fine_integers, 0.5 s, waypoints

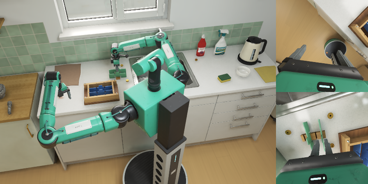R 666 -133 102, 0 -1 -100, -84 55 0, 18. L 465 443 256, 0 0 -100, 0 -100 0, 110. Base. Camera -728 727 1408, 57 -44 -70, -63 -78 -2
66571,-13291,10187,14888,-27636,95,1828,46477,44347,25637,31406,74,-4,11000,0,0,0

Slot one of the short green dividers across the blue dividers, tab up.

66522,-13171,5812,14886,-27625,92,1828,46510,44366,25613,31411,74,-18,11000,2,1,-1
